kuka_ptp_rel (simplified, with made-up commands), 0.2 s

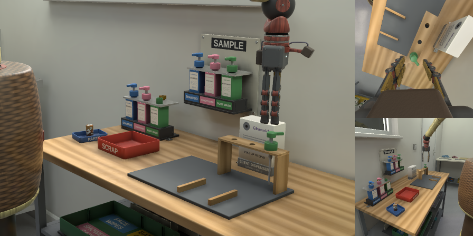R joints 22 52 18 56 0 53 -153, 743 -280 217, 0 0 -100, 75 66 1, 55. Torso joints 422. Base. Camera -69 -1326 517, 44 87 -23, 89 -45 1

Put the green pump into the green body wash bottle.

PTP_REL {A1 -0.20, A2 1.80, A3 0.36, A4 -0.84, A5 -0.59, A6 -1.37, A7 1.04}
